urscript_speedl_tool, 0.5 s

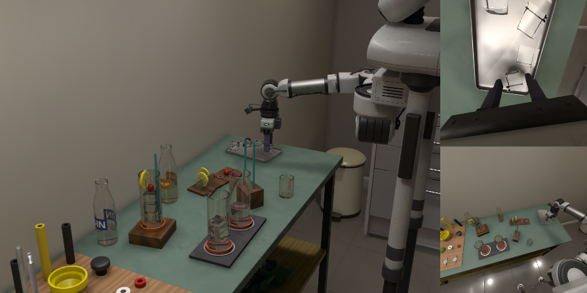R 174 817 1948, -1 100 -1, 24 1 97, 48. Base. Camera 1701, 0 39 92, 100 1 0

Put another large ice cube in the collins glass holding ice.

speedl(in_tool([0.001, -0.001, 0.002, 0.00, 0.00, 0.00]), a=5)
rq_move(197)
set_base([0.000, 0.000, 0.000])
